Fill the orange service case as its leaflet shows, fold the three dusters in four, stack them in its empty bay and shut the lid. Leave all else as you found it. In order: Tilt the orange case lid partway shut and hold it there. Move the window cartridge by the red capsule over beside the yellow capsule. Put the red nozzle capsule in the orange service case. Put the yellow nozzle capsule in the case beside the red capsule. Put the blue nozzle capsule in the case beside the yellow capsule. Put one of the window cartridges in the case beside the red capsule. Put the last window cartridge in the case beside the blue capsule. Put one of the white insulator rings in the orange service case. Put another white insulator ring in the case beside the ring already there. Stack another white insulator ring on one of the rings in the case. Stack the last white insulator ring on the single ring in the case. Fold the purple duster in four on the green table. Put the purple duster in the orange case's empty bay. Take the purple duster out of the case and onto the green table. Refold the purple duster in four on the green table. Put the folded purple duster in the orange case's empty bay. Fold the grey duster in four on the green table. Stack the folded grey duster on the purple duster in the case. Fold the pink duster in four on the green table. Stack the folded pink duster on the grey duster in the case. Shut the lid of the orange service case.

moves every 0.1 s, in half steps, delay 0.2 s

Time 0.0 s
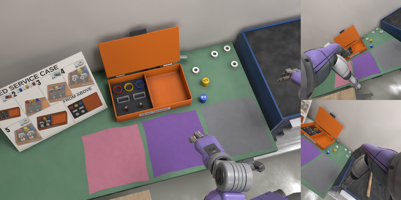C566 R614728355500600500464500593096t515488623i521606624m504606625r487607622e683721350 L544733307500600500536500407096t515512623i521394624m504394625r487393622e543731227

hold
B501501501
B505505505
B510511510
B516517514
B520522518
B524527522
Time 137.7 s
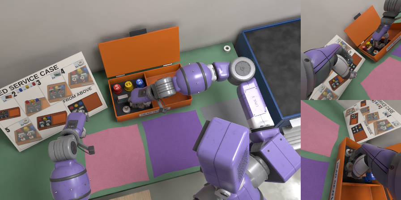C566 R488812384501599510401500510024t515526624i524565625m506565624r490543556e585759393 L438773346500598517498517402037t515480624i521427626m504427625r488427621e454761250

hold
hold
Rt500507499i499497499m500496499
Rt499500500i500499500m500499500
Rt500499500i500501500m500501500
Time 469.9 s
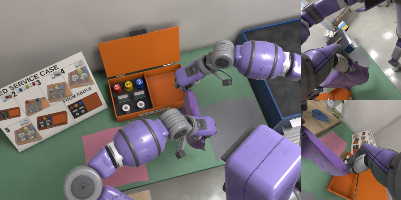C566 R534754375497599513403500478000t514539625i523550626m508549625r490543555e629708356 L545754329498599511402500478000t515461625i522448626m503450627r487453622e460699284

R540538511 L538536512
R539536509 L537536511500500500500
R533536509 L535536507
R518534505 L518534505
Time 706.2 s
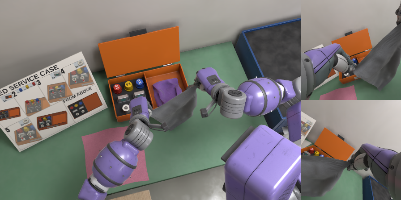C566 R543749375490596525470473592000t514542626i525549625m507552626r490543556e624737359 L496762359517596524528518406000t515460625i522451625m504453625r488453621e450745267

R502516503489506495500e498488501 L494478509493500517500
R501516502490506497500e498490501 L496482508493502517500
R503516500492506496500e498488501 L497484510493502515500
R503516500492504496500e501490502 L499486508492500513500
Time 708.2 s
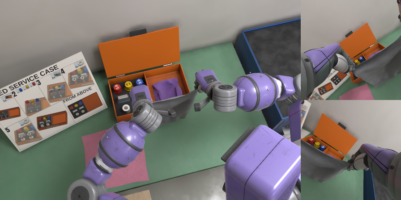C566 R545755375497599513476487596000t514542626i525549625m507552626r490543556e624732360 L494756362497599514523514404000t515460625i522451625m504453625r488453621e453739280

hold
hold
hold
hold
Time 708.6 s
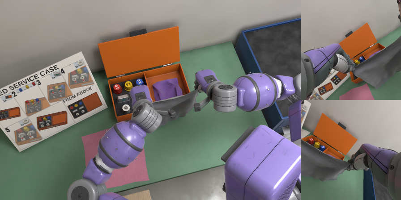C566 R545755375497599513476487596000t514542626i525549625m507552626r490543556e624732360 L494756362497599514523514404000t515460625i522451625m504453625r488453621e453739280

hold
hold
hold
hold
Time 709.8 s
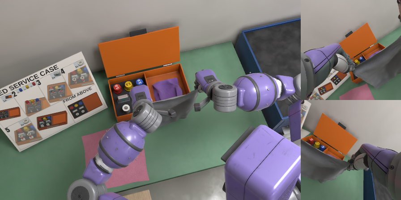C566 R545755375497599513476487596000t514542626i525549625m507552626r490543556e624732360 L494756362497599514523514404000t515460625i522451625m504453625r488453621e453739280

hold
hold
hold
hold
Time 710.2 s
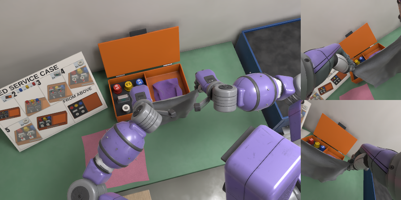C566 R545755375497599513476487596000t514542626i525549625m507552626r490543556e624732360 L494756362497599514523514404000t515460625i522451625m504453625r488453621e453739280

hold
hold
hold
hold
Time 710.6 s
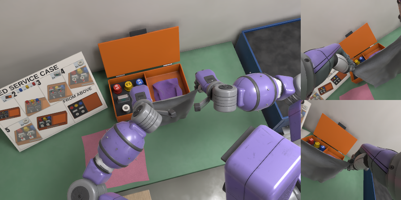C566 R545755375497599513476487596000t514542626i525549625m507552626r490543556e624732360 L494756362497599514523514404000t515460625i522451625m504453625r488453621e453739280

hold
hold
hold
hold
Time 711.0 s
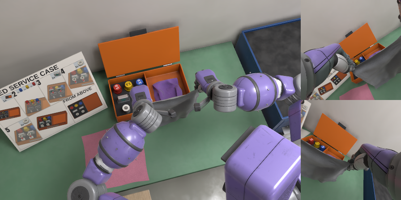C566 R545755375497599513476487596000t514542626i525549625m507552626r490543556e624732360 L494756362497599514523514404000t515460625i522451625m504453625r488453621e453739280

hold
hold
hold
hold
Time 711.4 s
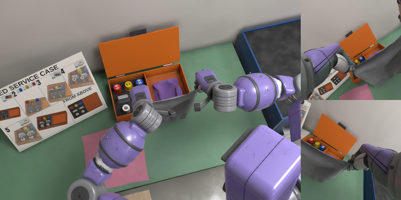C566 R545755375497599513476487596000t514542626i525549625m507552626r490543556e624732360 L494756362497599514523514404000t515460625i522451625m504453625r488453621e453739280

hold
hold
hold
hold
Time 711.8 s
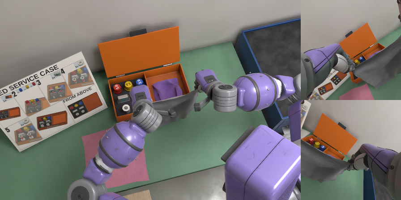C566 R545755375497599513476487596000t514542626i525549625m507552626r490543556e624732360 L494756362497599514523514404000t515460625i522451625m504453625r488453621e453739280

hold
hold
hold
hold
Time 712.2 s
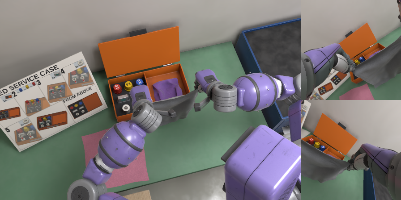C566 R545755375497599513476487596000t514542626i525549625m507552626r490543556e624732360 L494756362497599514523514404000t515460625i522451625m504453625r488453621e453739280

hold
hold
hold
hold
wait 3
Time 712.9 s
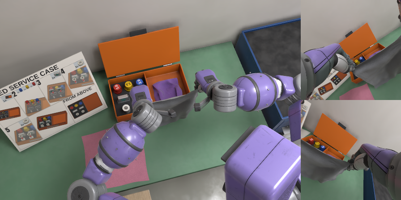C566 R545755375497599513476487596000t514542626i525549625m507552626r490543556e624732360 L494756362497599514523514404000t515460625i522451625m504453625r488453621e453739280

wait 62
R499506506499504498500 L499506506498500501500
R498512511497508500500e496492501 L496512512497500500500
R499514516496510501500e498488501 L493514515497500500500
R499512516496510501500e497488500 L493514515496500501500
R498514514497510500500e493496500 L495514513496500501500
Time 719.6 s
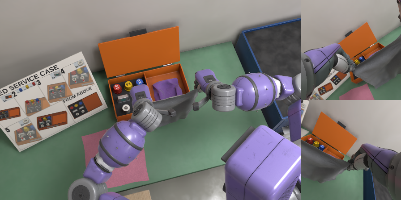C566 R545757376498599512479488597000t514542626i525549625m507552626r490543556e623731360 L494757364497599512523513404000t515460625i522451625m504453625r488453621e454739281

R496512515497510500500 L495512513496500498500
R498514514496508498500 L494514512496500498500
R498512514497508500500 L493512515
R499514516497510500500 L493514515497500500500
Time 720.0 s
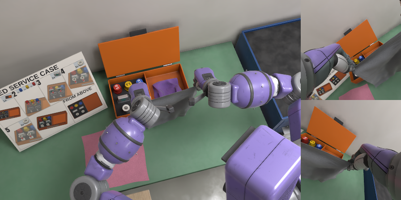C566 R544760380499600509487491599000t514542626i525550626m507552626r490543556e621731360 L492760367498600509523509403000t515460625i522451625m504453625r488453621e455740283

R498514514496510501500 L494512512
R499508508 L496506508497500500500
hold
hold
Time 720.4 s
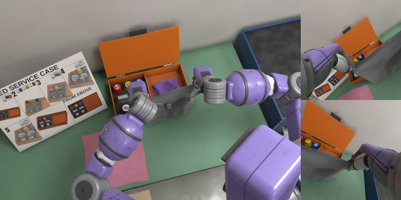C566 R544763382500600506493494600000t514542626i525550626m507552626r490543556e620732360 L491763369498600507523508403000t515460625i522451625m504453625r488453621e455741284

hold
hold
hold
hold
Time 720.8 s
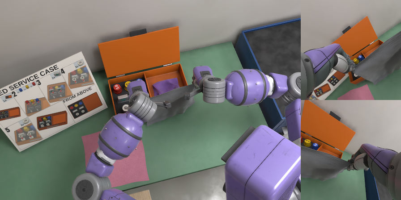C566 R544762382499600507493493600000t514542626i525550626m507552626r490543556e620732360 L491762369498600507523507403000t515460625i522451625m504453625r488453621e455741284

hold
hold
hold
hold
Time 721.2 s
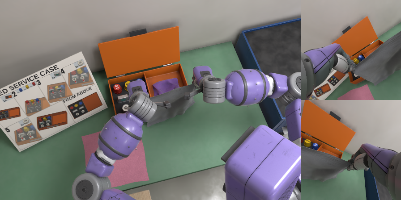C566 R544762382499600507493493600000t514542626i525550626m507552626r490543556e620732360 L491762369498600507524507403000t515460625i522451625m504453625r488453621e455741284

hold
hold
hold
hold
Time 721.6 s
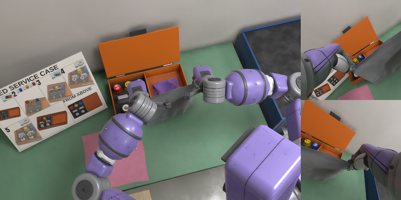C566 R544762382499600507493493600000t514542626i525550626m507552626r490543556e620732360 L491763369498600507524507403000t515460625i522451625m504453625r488453621e455741284

hold
hold
hold
hold
hold
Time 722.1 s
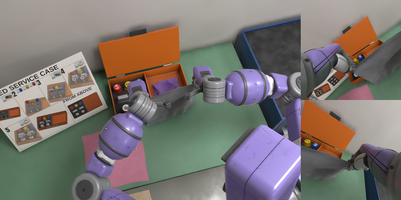C566 R544762382499600507493493600000t514542626i525550626m507552626r490543556e620732360 L491763369498600507524507403000t515460625i522451625m504453625r488453621e455741284

R503510493 L503510490
R506518484497500500500 L505520482497500500500
R505522477 L505524477
R506518474497498500500e507496500 L504518475497500500500
R508516473e510484500 L506516474
R508512473497498500500e510488500 L508512473497500500500
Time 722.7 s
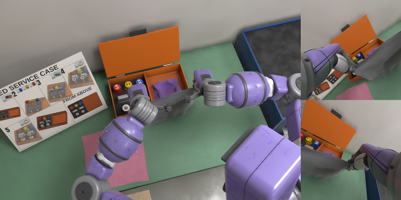C566 R544766378500600505492495600000t514542626i525550626m507552626r490543556e621733360 L492766365499600506523506403000t515460625i522451625m504453625r488453621e454743281

R508510473497496500500 L508510470
R508510470497494500500 L508510470
R508510470497496500500e509494499 L506510471497500500500e492496481
R508512470497496500500e509482499 L506512471
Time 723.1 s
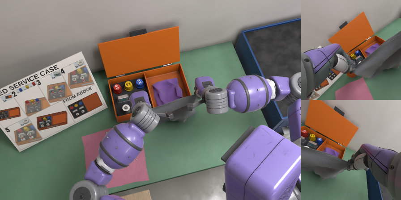C566 R546769373500600504490496599000t514542626i525550626m507552626r490543556e623732360 L494769359499600504524504403000t515460625i522451625m504453625r488453621e453744277

R508512473497496500500e507486500 L506512471
R508514473497496500500 L506514471497500500500
R508512473497496500500 L506512471
R508510473499496498500 L506508474
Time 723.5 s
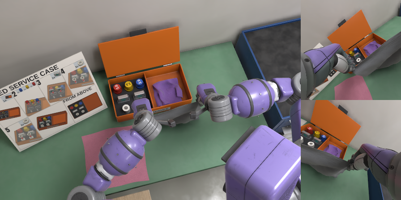C566 R548771366500600502487498599000t514542626i525550626m507552626r490543556e624730360 L495771353499600503524503403000t515460625i522451625m504453625r488453621e451744273

R505506482 L505506482
R503502493500498500500
R500500500 L500502500
hold
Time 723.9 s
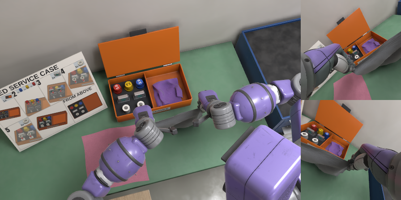C566 R549773362500600502485498599000t514542626i525550626m507552626r490543556e624731360 L496773348499600502524503403000t515460625i522451625m504453625r488453621e450744271

hold
hold
hold
hold
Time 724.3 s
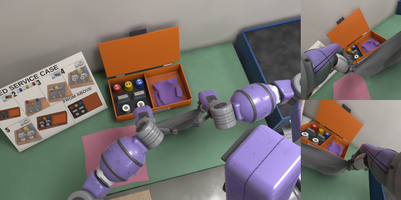C566 R549773362500600502484498599000t514542626i525550626m507552626r490543556e624731360 L496773349499600502524502403000t515460625i522451625m504453625r488453621e450744271

hold
hold
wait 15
R504510488498498501500 L502510489499500498500
R507522475497496500500 L505522477
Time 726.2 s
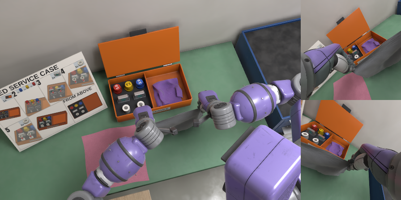C566 R549773362500600502484498599000t514542626i525550626m507552626r490543556e624731360 L496773349499600502524502403000t515460625i522451625m504453625r488453621e450744271

R508528470497496500500 L508528470497500500500
R506526471500496500500 L508526470
R508528473500494500500 L506528471
R508530473497494500500 L506528474
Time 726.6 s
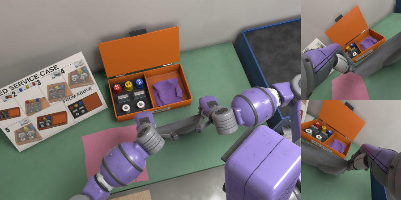C566 R550778356500600501481499598000t514542626i525550626m507552626r490543556e625735359 L498778343500600501524501403000t515460625i522451625m504453625r488453621e450746267

R507530475 L507530475
R507532478500498500500 L505532477
R505532479500496500500e500514497 L504534478
R507534478e500514497 L505534479
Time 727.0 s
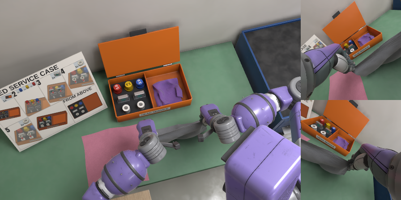C566 R552784351500600500478500598000t514542626i525550626m507552626r490543556e625739359 L499784338500600501524501403000t515460625i522451625m504453625r488453621e449748263

R507534478500496500500 L505534479
R505532479 L503532480
R502518489 L504520488
hold
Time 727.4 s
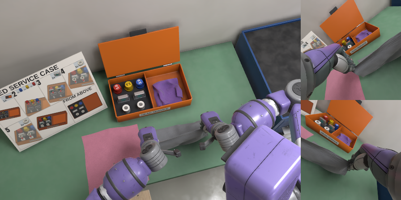C566 R553791346500600500476500597000t514542626i525550626m507552626r490543556e625743358 L500791333500600501524501403000t515460625i522451625m504453625r488453621e449751259

hold
hold
hold
hold
hold
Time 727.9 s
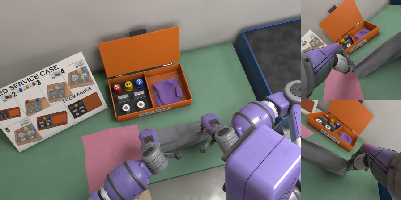C566 R553792346500600500476500597000t514542626i525550626m507552626r490543556e625743358 L500792333500600501524501403000t515460625i522451625m504453625r488453621e449751258

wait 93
R501514509497502500500 L500512510497502500500
R503526518497504500500 L499524523497504500500
R502532523497504500500 L499530530497504500500e507508520
R500530524497504500500 L499528530497504500500
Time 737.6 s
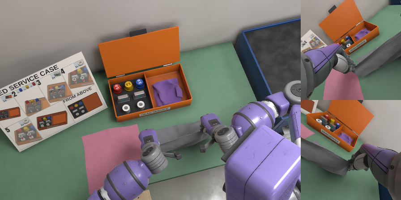C566 R553795348501600499477501597000t514542626i525550626m507552626r490543556e626744358 L500795335500600499522499403000t515460625i522451625m504453625r488453621e450752260

R498528526497502500500 L498526528497502500500
R498528526496500498500 L498528528496500498500
R500528527496500501500 L498528528497500500500
R500526527496500501500 L498528528497500500500
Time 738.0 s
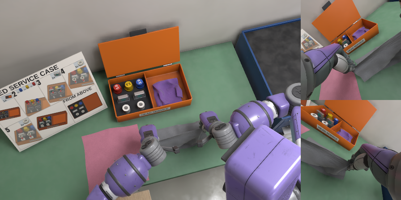C566 R553800352501600497479503598000t514542626i525550626m507552626r490543556e628746357 L500800340501600497521497402000t515460625i522451625m504453625r488453621e452754264

R498528526497500500500e506502498 L497528527497500500500
R497530524497500500500e502502499 L496528525496500501500
R496530522497500500500 L496530525497500500500
R497530524497500500500 L497532527497500500500
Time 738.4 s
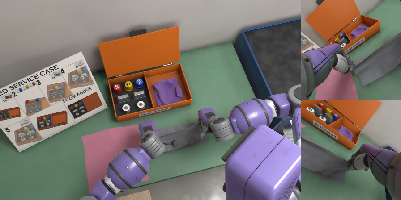C566 R552806358502600494479506598000t514542626i525550626m507552626r490543556e630747356 L500806346501600494521494402000t515460625i522451625m504453625r488453621e454757268

R497530524497500500500 L496532525497500500500
R496528522496500501500 L497530524497500500500
R495530521 L496530522497500500500
R497528520497500500500 L496530522497500500500
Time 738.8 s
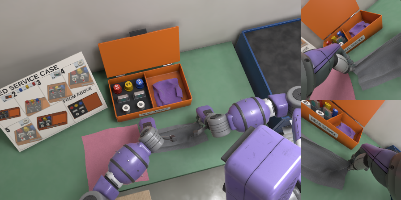C566 R552813363502600491479510597000t514542626i525550626m507552626r490543556e630749356 L499813352502600491521491403000t515460625i522451625m504453625r488453621e457760272

R499518513 L498518514
L499506506
hold
L499500498
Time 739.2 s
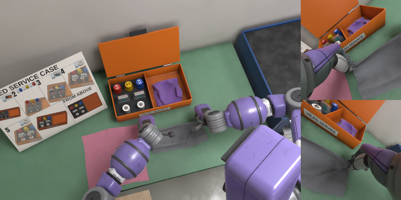C566 R551817366503599489479511597000t514542626i525550626m507552626r490543556e629751355 L498817355502599490521490403000t515460625i522451625m504453625r488453621e458762274

hold
hold
hold
hold
hold
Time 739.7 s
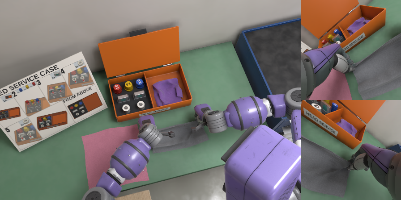C566 R551817366503599490479511597000t514542626i525550626m507552626r490543556e629751355 L498817355502599490521490403000t515460625i522451625m504453625r488453621e458762274

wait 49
R500502503 L498502504
R499504508497500500500 L497504507497500500500
R497504510 L499506508
R499504508 L499504508497500500500
R498502504498500501500 L499502506
hold
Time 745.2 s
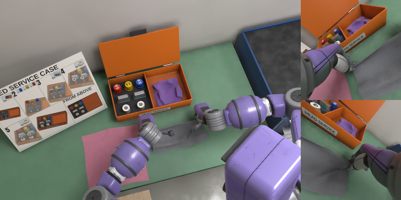C566 R551818367503599488479512597000t514542626i525550626m507552626r490543556e629751355 L498818356502599489521488403000t515460625i522451625m504453625r488453621e459762276

R500500500
L500500500
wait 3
R500498503t502513495i498497498m499497497r500499502 L498500501t501490496i498505498m500499499r499495501
Rt501497498i500508500m499507499r500499505 L498498504t500504499i499490502m500488501r500490500
R499498506t501486499i500515501m500514500r500498509 L499498506t500513500i500483501m500486500r500478502
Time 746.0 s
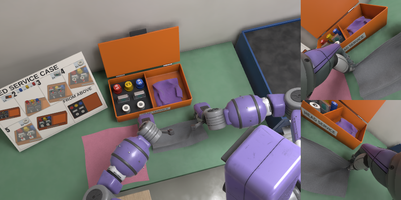C566 R551818367502599488479513597000t514542626i525550626m507552626r490543556e629751355 L498818357502599488521488403000t515460625i522451625m504453625r488453622e459762276

R499498506t501483499i499513499m500515501r500498508 L499496506t501514500i500482501m500482500r500483501
R497496507i499513499r500499505 L499496506i500486499m500489500r500489499
R497496507t500494500i499506499m500503500r500500502 L497496507t500505500i500495498
R497496507t500499500 L499496508t500501500i500499499
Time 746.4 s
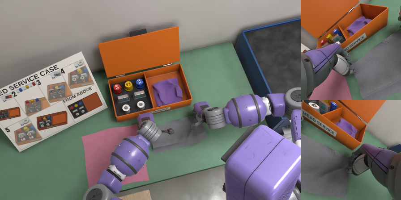C566 R550818369502599488479513597024t515527624i524564625m506567626r490540565e629751355 L497818358502599488520488403024t515473624i521433626m504434625r487433623e459762277

R499494506 L497494507
R499492506 L499492506
R500488503503500500500 L498488501503500500500
R500482503504500499500e498486504 L497482500
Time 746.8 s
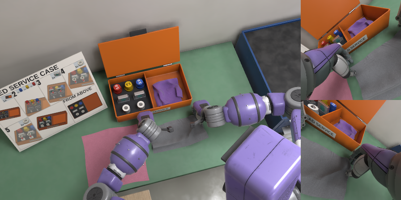C566 R550817370502599487479513597027t515526624i524567625m506568625r490540566e629750356 L497817359502599488521488403026t515474624i521432625m504433625r487432621e460761278

R507474500507500500500e505482504 L495476496506500501500
R513470498508500501500 L493470493508500501500
R512482499 L495480493
R504492499
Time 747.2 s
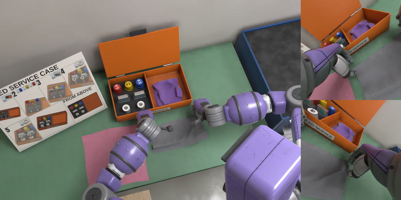C566 R551812370502600491479509597026t515526624i524567625m506568625r490540566e630747356 L496812359502600492521491403026t515474624i521432625m504433625r487432621e458760276

R500500500
hold
R502498499t500497500i500503500m500503500 L501500502500502500500t500503500i500497500m500497500r500498500
R509496496503496500500t500493500i500507500m500507500 L509500499503514500500t500508500i500492500m500491500r500492500e494490499
